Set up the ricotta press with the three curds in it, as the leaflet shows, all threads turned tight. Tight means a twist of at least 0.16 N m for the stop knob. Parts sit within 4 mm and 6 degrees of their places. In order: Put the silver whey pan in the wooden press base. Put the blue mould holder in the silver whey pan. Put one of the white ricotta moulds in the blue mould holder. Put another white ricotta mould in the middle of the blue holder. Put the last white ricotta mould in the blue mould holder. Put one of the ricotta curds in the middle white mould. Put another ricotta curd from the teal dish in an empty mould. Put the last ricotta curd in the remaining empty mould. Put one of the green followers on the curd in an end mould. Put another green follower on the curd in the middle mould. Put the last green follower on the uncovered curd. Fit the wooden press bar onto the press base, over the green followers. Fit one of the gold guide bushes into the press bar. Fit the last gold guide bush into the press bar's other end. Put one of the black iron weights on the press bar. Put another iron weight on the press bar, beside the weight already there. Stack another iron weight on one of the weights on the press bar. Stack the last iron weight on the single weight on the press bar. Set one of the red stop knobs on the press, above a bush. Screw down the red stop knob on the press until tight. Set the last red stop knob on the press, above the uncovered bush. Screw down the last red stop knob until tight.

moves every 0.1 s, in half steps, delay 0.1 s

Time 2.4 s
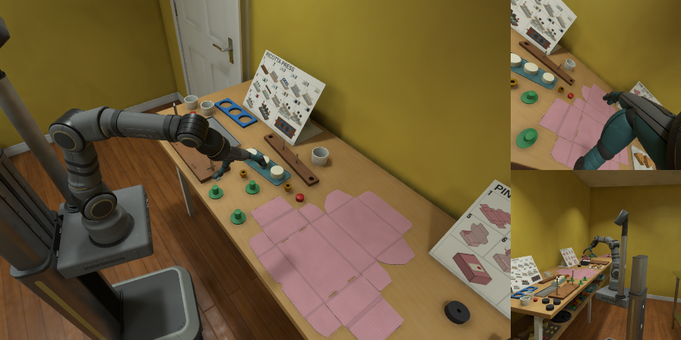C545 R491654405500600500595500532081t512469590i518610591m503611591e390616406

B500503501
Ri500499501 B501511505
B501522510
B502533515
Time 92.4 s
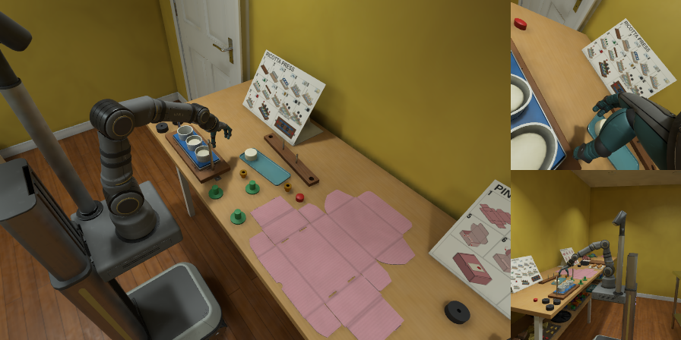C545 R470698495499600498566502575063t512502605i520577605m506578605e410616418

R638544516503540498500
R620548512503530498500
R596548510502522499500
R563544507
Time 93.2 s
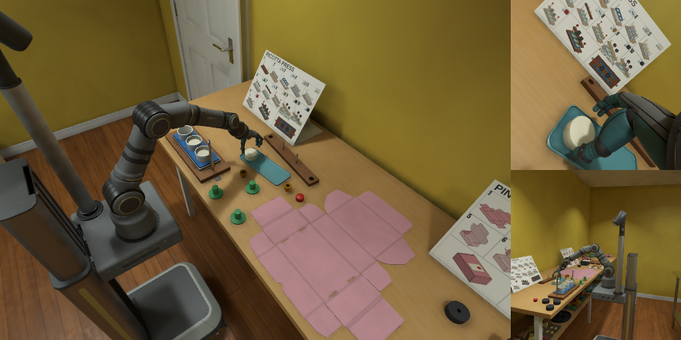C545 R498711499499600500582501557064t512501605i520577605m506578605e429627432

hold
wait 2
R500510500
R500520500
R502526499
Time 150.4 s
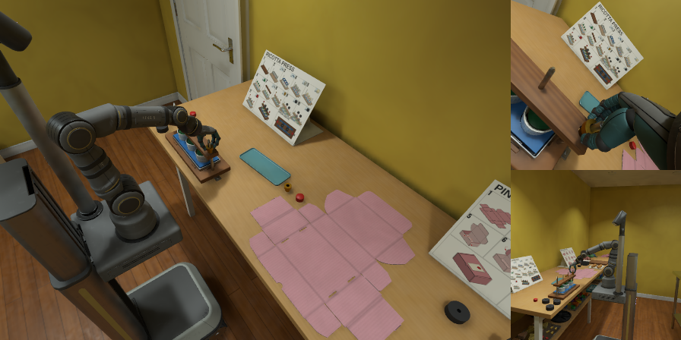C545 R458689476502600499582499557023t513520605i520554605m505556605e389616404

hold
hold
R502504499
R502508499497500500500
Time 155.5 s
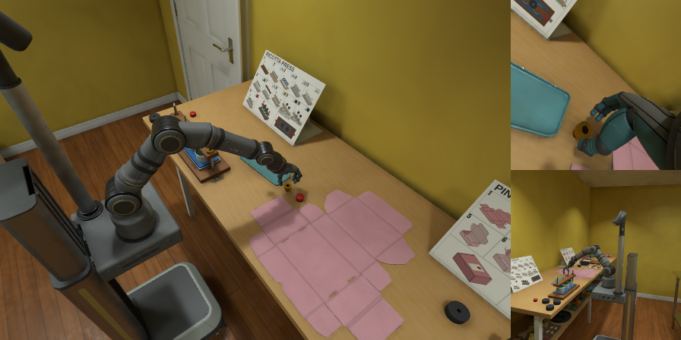C545 R533714452500600500594500534042t512512605i520566606m505566606e442632421

R500534500
R500526500
R500516500
hold
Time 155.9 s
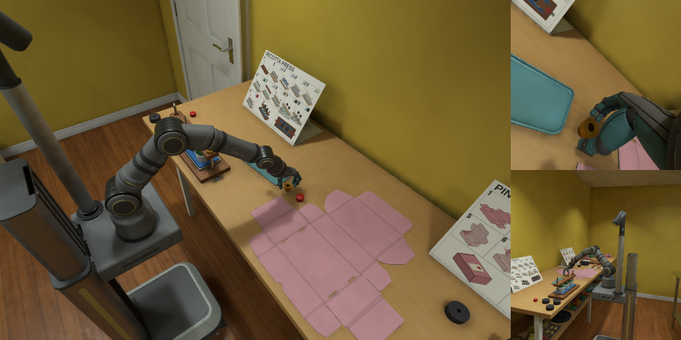C545 R533718452500600500594500534042t512512605i520566606m505566606e443634422

hold
hold
Rt500504500i500497500m500496500
Rt500509500i500491500m500491500
Rt500513500i500487500m500488500
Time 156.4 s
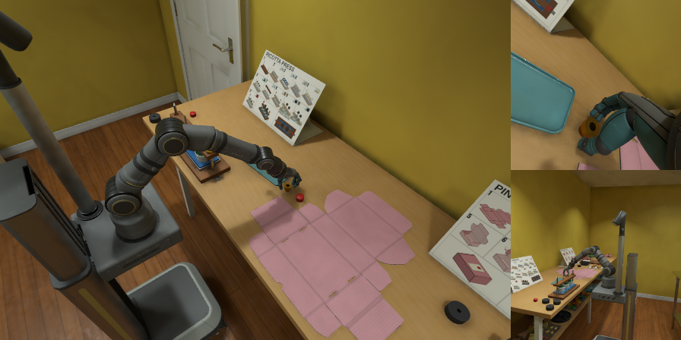C545 R533719452500600500594500534038t512514605i520565606m505564606e444634422

Rt501504499i499498499m500498499
Rt501507498i499497499m500497498
Rt501511497i499496498m500495497
Rt500509498
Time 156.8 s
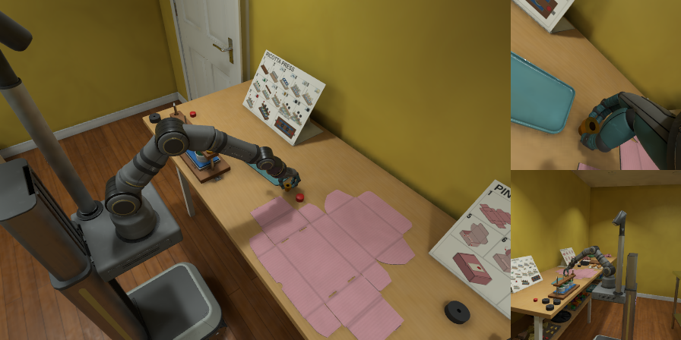C545 R533719452500600500594500534024t513521604i520558605m505558605e444634422

R500498500m500495499
R500494500t500509498
R497484502t501509498
R490474507i500495499
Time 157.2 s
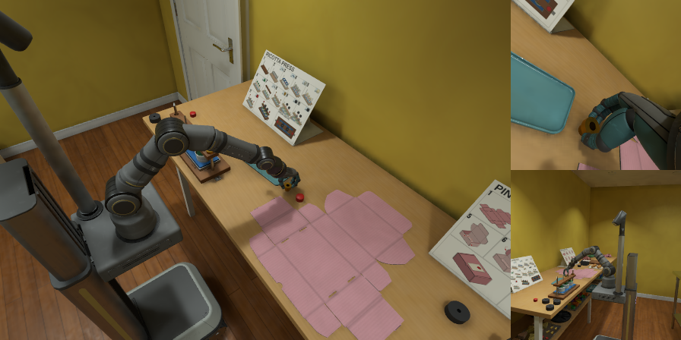C545 R533719452500600500594500534023t512522604i520557605m505557605e444634422

R470466520500498500500
R448460534
R423452551500496500500
R406446564500496500500
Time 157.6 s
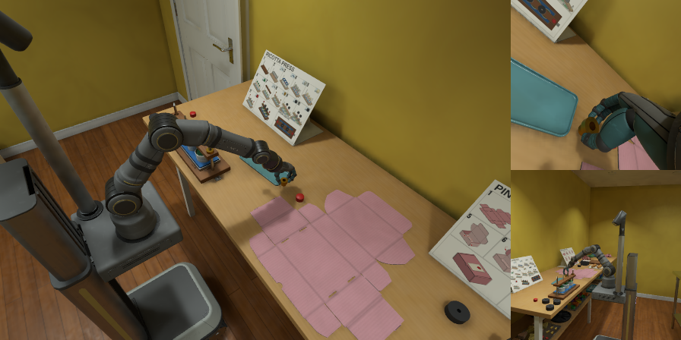C545 R528713455500600500594500535023t512522604i521557605m505557605e440631423

R396442572500494500500
R391444575500494500500
R391444575500492500500
R393446577501492502500
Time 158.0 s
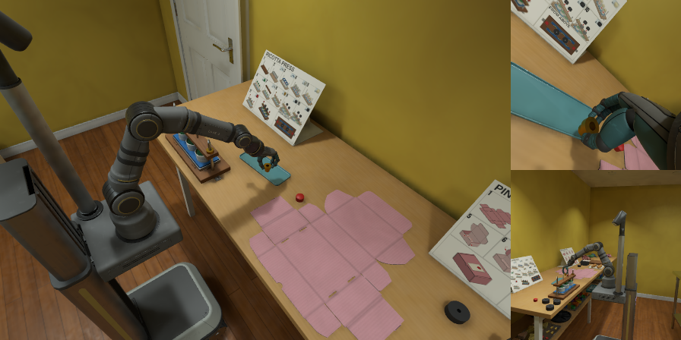C545 R512704467501600500593500538023t512522604i521557605m505557605e426623425

R391448578501492502500
R392450580500492503500
R391450581498490501500
R392450580498490501500
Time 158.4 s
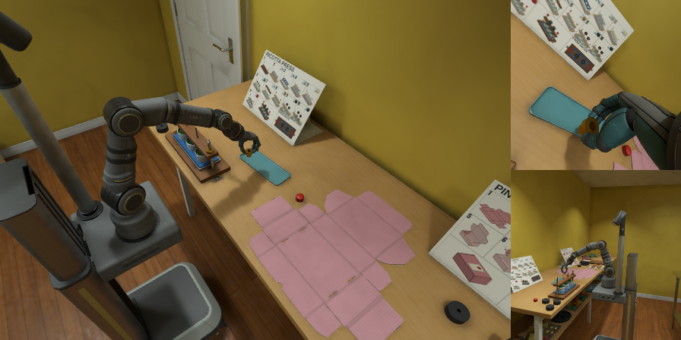C545 R494696480500600500591500542023t512522604i521557605m505557605e414618424

R391452581500490500500
R391452581500490500500
R392454582500490500500
R392454582500490500500
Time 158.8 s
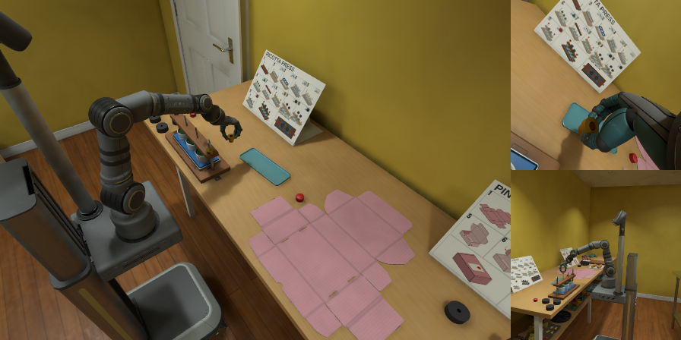C545 R476688493500600500588500547023t512522604i521557605m505557605e408616421

R392456582501492502500
R391458581501492502500
R391458581501492502500
R389460582500490500500
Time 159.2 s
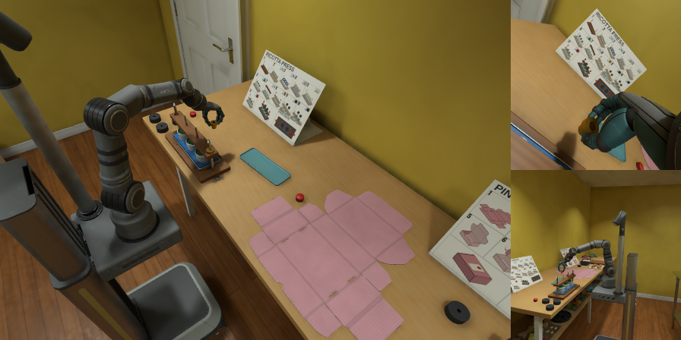C545 R458681506500600500586500551023t512522604i521557605m505557605e405616421

R390462584500492500500
R390464584500492500500
R389466582500492500500
R389466582
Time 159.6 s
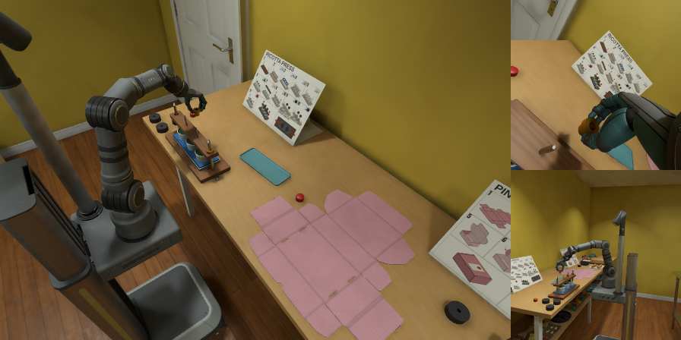C545 R440675520500600500584500555023t512522604i521557605m505557605e403617426

R391470581
R397474576501498502500
R413482564501498502500
R429490549
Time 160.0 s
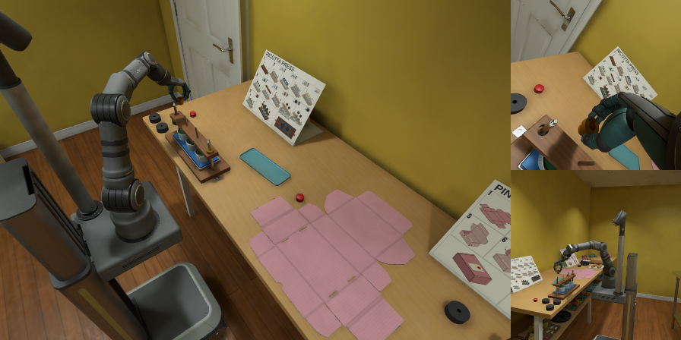C545 R422670533500600500582500557023t512522604i521557605m505557605e401621436

R456500531
R475510517
R490510507
hold
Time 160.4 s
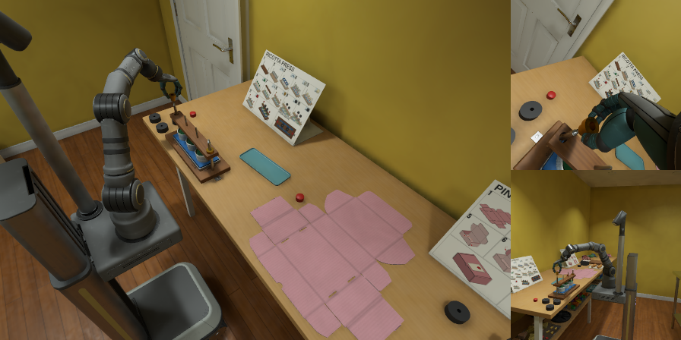C545 R414671539500600500582500557023t512522604i521557605m505557605e399624443

hold
hold
R503500498
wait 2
R503510498499500498500
R503520498
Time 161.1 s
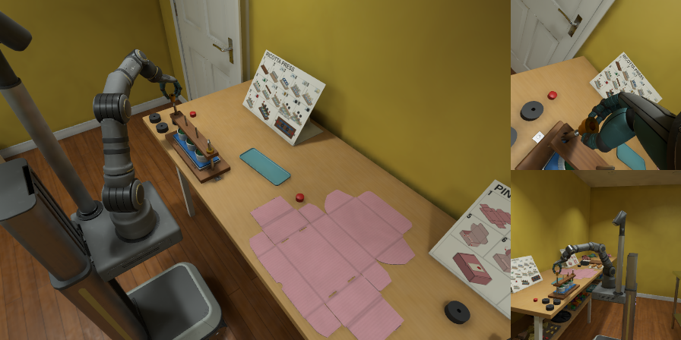C545 R414671539500600500582500557023t512522604i521557605m505557605e398625443

R503530498
R503534498
R503540498
R502548499
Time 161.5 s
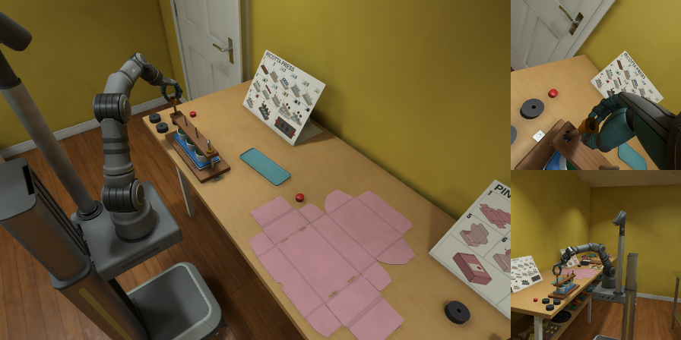C545 R414675539501600499582500557023t512522604i521557605m505557605e398625443

R502558499
R502560499
R502552499
R502538499
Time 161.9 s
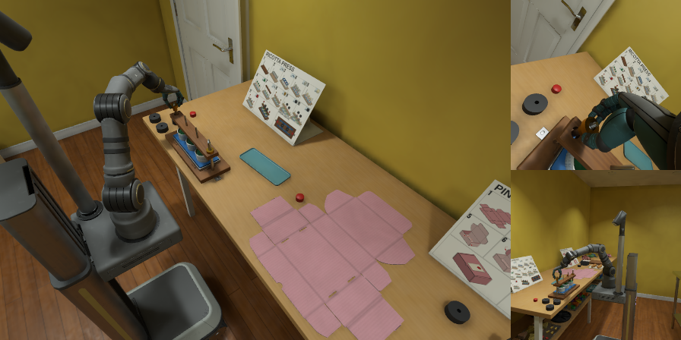C545 R414684539501600499582500557023t512522604i521557605m505557605e398625444

R502522499500500500500
hold
hold
hold
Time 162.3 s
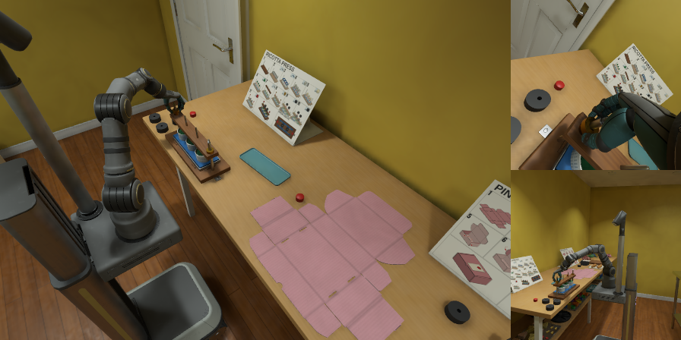C545 R414690539501600499582500557023t512522604i521557605m505557605e398626445

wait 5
R503502498
R503508498
R504512499
R503514500
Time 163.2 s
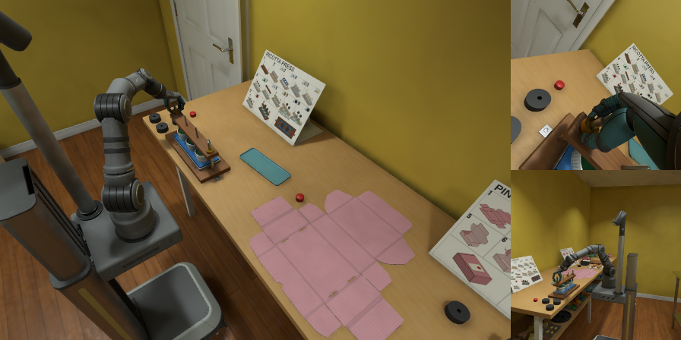C545 R414690539501600499582500557023t512522604i521557605m505557605e398626445

R502510499
hold
hold
hold
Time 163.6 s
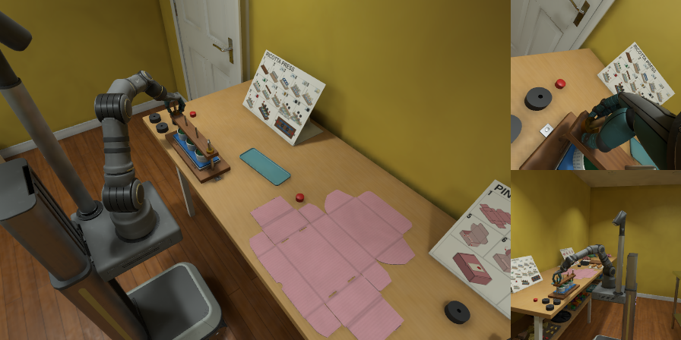C545 R414692539501600499582500557023t512522604i521557605m505557605e398626445

Rt501507498i499497499m500497499
Rt500503500i500499500m500499500
R502496499t500499500i500501500m500501500
R502494499t500499500i500501500m500501500
R500486500t500498500i500502500m500502500
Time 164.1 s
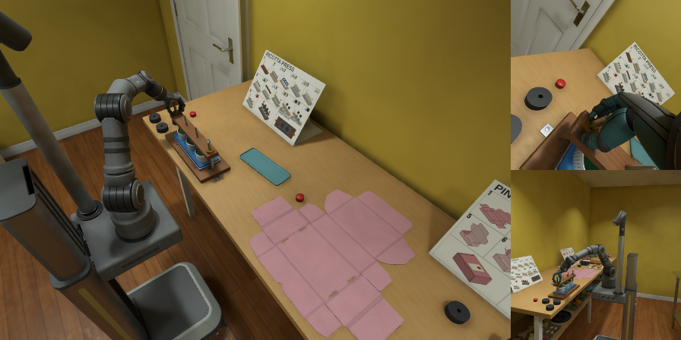C545 R414692539501600499582500557025t512521604i521558605m505558605e398626445

R498480504500498500500t500498500i500503500m500503500
R488480517500494500500t500494500i500506500m500506500
R478488534500488500500t500489500i500511500m500511500
R466508561500478500500t501484500i500515500m500515500
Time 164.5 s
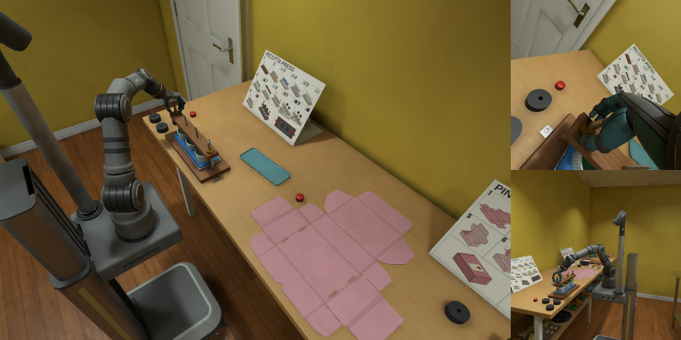C545 R414690539501600499581500558031t512518604i521562605m505561605e398626445

R463530583501470502500t501485500i499514500m500515500
R467558598501462502500
R475580602501458502500t500495500
R487594592501458502500
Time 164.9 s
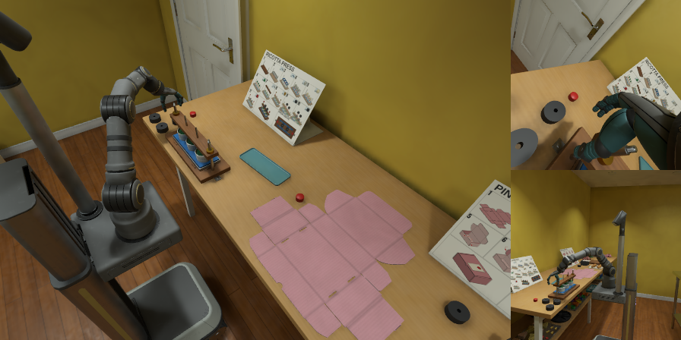C545 R408693551501600499572500569064t513501604i520578605m505578605e397633454

R495600576502464503500i500501500
R500590550502474503500
R501574527
R501546512503494500500
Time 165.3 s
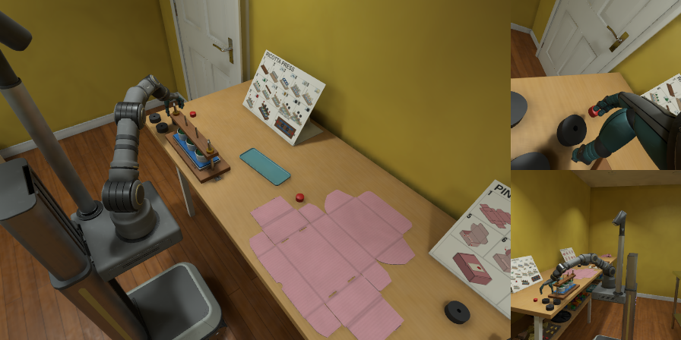C545 R406708565500600499556501583068t513499604i520579605m505580605e400646465

hold
hold
hold
hold
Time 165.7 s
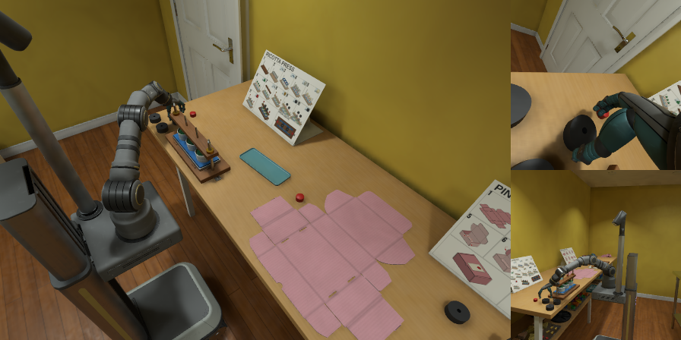C545 R406714566500600500554500584068t513499604i520580605m505580605e400649466

R500510497
R500524497
R500532497
R502534499
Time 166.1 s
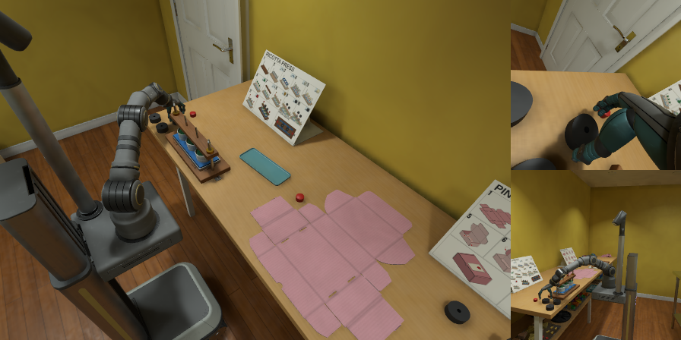C545 R406716566500600500554500584068t513499604i520580605m505580605e400649466

R502528499
R502520499
hold
R503504498
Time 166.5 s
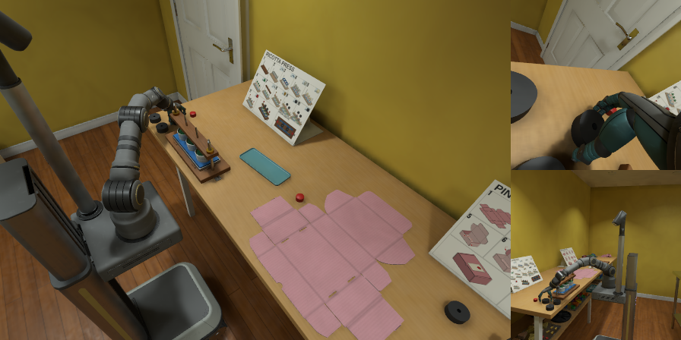C545 R406721566500600500554500584068t513499604i520580605m505580605e399651467

hold
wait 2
Rt500503500i500496500m500497500
Rt500509500i500491500m500492500
Rt500512500i500487500m500488500
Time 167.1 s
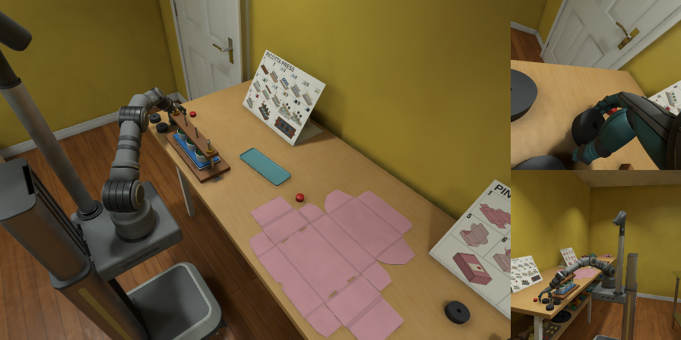C545 R406721566500600500554500584067t513500604i520579605m505579605e399651467

Rt500512500i500488500m500488500
Rt500503500i500499500m500499500
Rt501515499i499495500m500495499
Rt502528495i499489499m500489497
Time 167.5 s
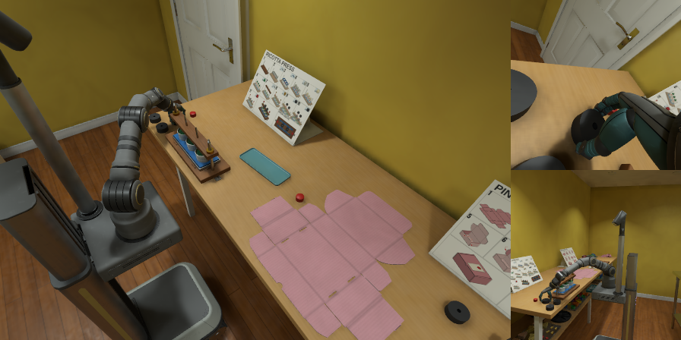C545 R406721566500600500554500584049t513507605i520568605m505570606e399651467

Rt502533492i499485498m500485496
Ri499485498
Rt503534490i499481496m499481495
hold
R502496499
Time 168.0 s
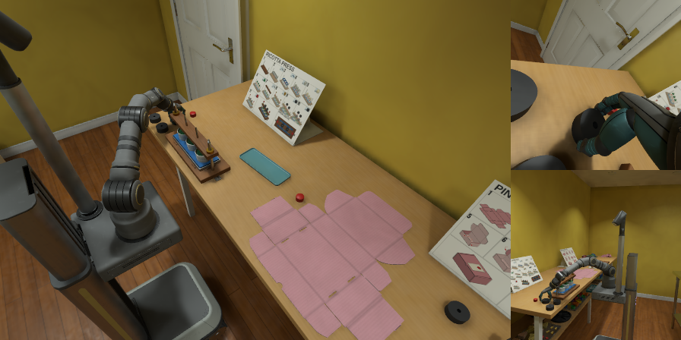C545 R406721566500600500554500584046t513511605i520568605m506570605e399651467

R502490499
R503472498
R509446498500498500500
R524414495500496500500
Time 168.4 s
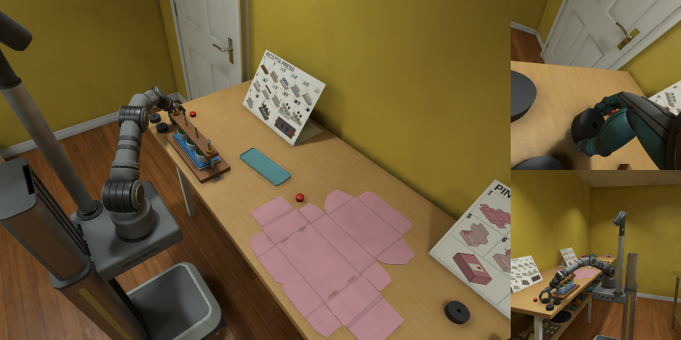C545 R406720566500600500554500584046t513510605i521568605m505570605e399651467

R539388488500494500500t502533491i498483497m500483496
R557374479500494500500
R567370466500492500500t502532492
R574376451500492500500t502531492i498484497
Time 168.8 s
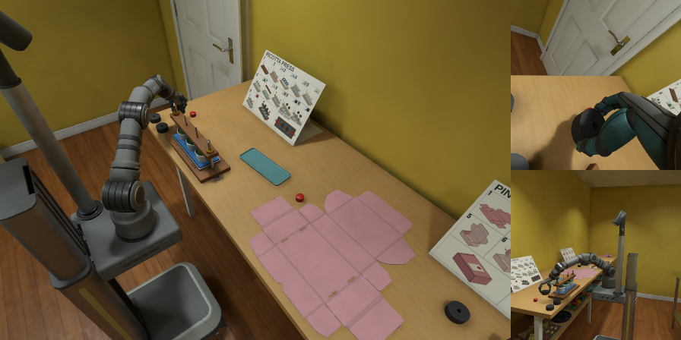C545 R412703564500600500551500586046t513510605i520568605m506570605e403645463

R573384434500492500500m499484496
R569398412500492500500t502530492
R560412394500492500500
R547428376500492500500
